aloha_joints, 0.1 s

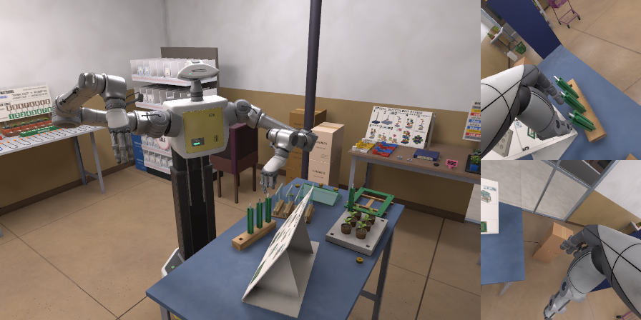R joints 56 103 -26 101 -88 83 -148, 521 -456 481, 0 0 -100, 98 -20 0, 104, tips 9 -10 133, 25 112 135, 6 113 135, -11 113 131. L joints 47 51 -39 126 77 -74 -1, 544 107 206, 0 1 -100, -28 96 1, 19, tips 15 -26 134, 17 -76 136, 7 -47 80, -11 -43 71. Torso joints 751. Base. Camera 1591 -632 851, -81 46 -37, 50 86 -2
[0.817, 0.890, -0.686, 2.204, 1.347, -1.288, -0.015, 0.19, 0.015, -0.026, 0.134, 0.017, -0.076, 0.136, 0.007, -0.047, 0.080, -0.011, -0.043, 0.071, 0.986, 1.795, -0.459, 1.764, -1.540, 1.448, -2.589, 1.00, 0.009, -0.010, 0.133, 0.025, 0.112, 0.135, 0.006, 0.113, 0.135, -0.011, 0.113, 0.131, 0.751, 0.000, 0.000, 0.000]

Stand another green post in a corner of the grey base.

[0.811, 0.883, -0.691, 2.202, 1.340, -1.280, -0.023, 0.19, 0.015, -0.026, 0.134, 0.017, -0.076, 0.136, 0.006, -0.047, 0.080, -0.011, -0.043, 0.071, 0.985, 1.796, -0.459, 1.765, -1.539, 1.446, -2.589, 1.00, 0.009, -0.010, 0.133, 0.025, 0.112, 0.135, 0.007, 0.113, 0.135, -0.011, 0.113, 0.131, 0.751, 0.000, 0.000, 0.000]
